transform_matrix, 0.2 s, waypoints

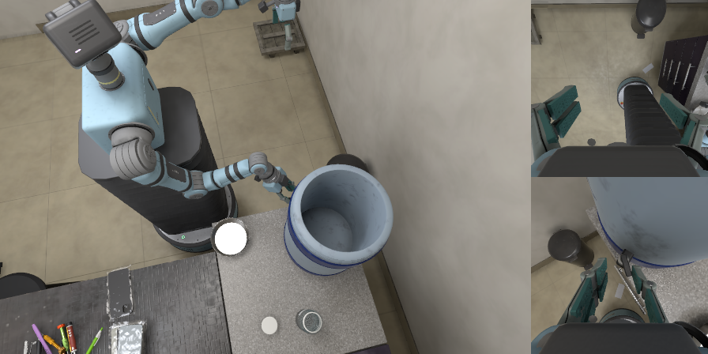R 478 -267 858, 45 -29 -84, -53 -85 0, 40. L 553 212 1173, 0 0 -100, 0 -100 0, 120. Camera 304 -638 2002, 8 37 -92, 98 -22 0
right matrix: 0.713 -0.534 0.453 0.478 -0.450 -0.845 -0.288 -0.267 0.537 0.002 -0.843 0.858; gripper: 0.040
left matrix: 1.000 0.000 -0.003 0.553 0.000 -1.000 0.001 0.212 -0.003 -0.001 -1.000 1.173; gripper: 0.120

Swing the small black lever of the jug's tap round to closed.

right matrix: 0.635 -0.653 0.413 0.483 -0.549 -0.757 -0.354 -0.260 0.544 -0.002 -0.839 0.858
